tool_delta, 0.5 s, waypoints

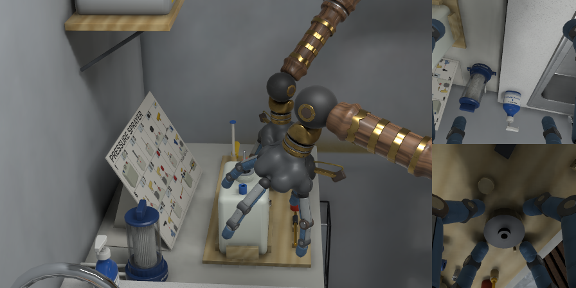R 160 1052 1849, 0 100 0, 93 0 -36, 78, tips 0 -49 179, 49 0 179, 0 48 178, -49 0 179. L 77 817 1272, -33 93 15, 66 34 -67, 195, tips 0 110 179, 110 0 179, 0 -110 179, -110 0 179. Base. Camera 1084, -1 45 89, 100 3 0

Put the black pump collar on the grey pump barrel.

R500500501500500500484t500510500i493500500m500494500r508500500 L500500500i500500500r500500500 B500500500
